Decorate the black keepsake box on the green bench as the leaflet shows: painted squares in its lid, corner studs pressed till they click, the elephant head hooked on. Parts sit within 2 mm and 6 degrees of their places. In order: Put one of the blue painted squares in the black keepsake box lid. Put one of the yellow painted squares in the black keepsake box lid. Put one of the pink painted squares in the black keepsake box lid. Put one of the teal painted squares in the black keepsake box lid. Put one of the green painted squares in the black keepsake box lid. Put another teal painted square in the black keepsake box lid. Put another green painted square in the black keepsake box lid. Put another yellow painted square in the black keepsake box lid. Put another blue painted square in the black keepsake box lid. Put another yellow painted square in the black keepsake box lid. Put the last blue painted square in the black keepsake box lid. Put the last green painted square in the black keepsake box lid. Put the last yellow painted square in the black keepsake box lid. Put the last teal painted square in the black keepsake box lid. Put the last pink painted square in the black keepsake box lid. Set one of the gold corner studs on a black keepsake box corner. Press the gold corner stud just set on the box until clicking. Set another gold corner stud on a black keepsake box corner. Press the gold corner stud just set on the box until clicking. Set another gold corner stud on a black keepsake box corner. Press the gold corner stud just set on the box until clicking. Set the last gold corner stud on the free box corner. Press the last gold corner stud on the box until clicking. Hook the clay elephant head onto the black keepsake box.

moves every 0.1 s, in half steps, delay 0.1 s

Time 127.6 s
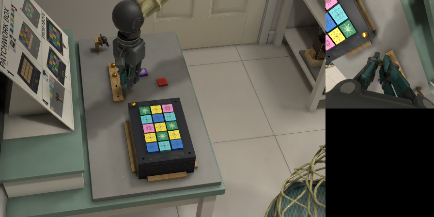C547 R485745504500600500418499557011e576653576

R567488408e508470463
R565490408e508470460
R565490408e506474458
R565488408e507472454
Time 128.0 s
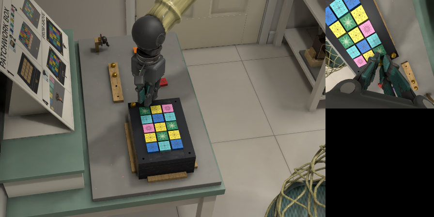C547 R499743484500600500418500557011e578646568

R565488410e507474452
R565490408e507476450
R563490408e507478446
R563492410e507480446
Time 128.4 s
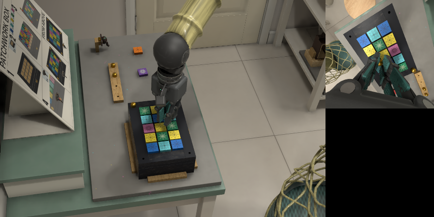C547 R515740462500600500418500557011e580639554

R561498414e505484444
R556510423e503490446
R539526446e496500460
R520534469e491508474
